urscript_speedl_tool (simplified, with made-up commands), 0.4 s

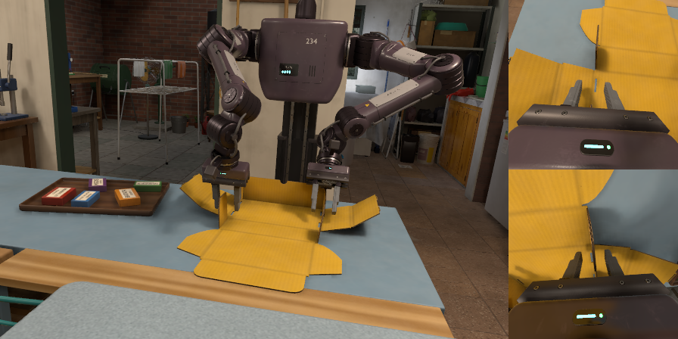R -50 361 964, 5 97 25, -98 0 22, 42. L 202 356 962, -15 72 -67, -98 -1 20, 42. Base. Camera 1200, 1 26 96, 100 -6 0

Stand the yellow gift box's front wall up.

right: speedl(in_tool([0.117, 0.002, -0.014, -0.01, 0.30, 0.00]), a=5)
right: rq_move(158)
left: speedl(in_tool([0.000, 0.000, 0.000, 0.00, 0.00, 0.00]), a=5)
left: rq_move(158)
set_base([0.000, 0.000, 0.000])
